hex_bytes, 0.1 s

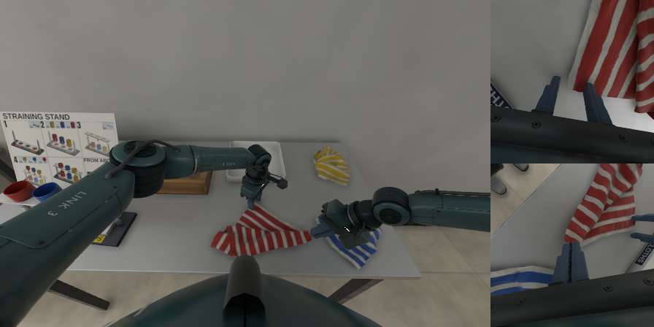R 202 502 250, -45 88 16, -75 -47 46, 2. L 34 556 391, -1 100 -3, -57 -3 -82, 36. Base. Head 0 43. Camera 577, 0 68 73, 100 0 0

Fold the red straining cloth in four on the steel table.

800800800800800800F6F7FA7FC81D800800800AB1800800800800800
